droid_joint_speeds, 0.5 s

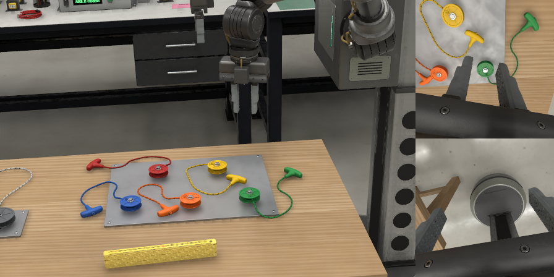R joints 142 -10 -132 82 -42 58 -172, 517 15 240, 0 0 -100, 0 -100 0, 110. L joints -19 137 13 106 -63 38 22, 435 491 197, 0 0 -100, -95 30 0, 32. Torso joints 638. Camera 595 2001 853, -4 -90 -44, -100 6 -4

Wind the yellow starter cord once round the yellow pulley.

[0.00, 0.00, 0.00, 0.00, 0.00, -0.01, 0.00, 0.00, -0.28, -0.03, 0.00, -0.01, 0.23, -0.19, -1.56, 0.71, 0.002]
